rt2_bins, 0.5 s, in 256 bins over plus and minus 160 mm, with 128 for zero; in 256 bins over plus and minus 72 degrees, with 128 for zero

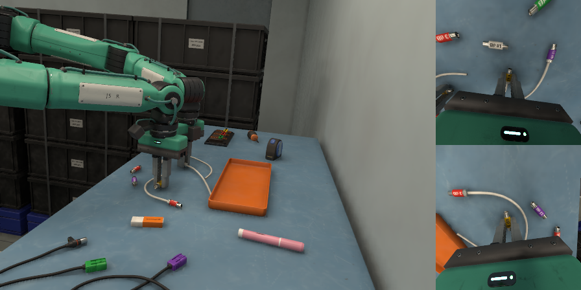R 738 -31 16, 0 0 -100, -98 18 0, 11. L 751 126 18, 0 1 -100, 48 88 1, 11. Camera 996 -800 349, -15 95 -27, 98 18 8

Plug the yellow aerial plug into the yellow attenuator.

0 115 134 176 146 117 157 255 119 114 179 113 132 131 254
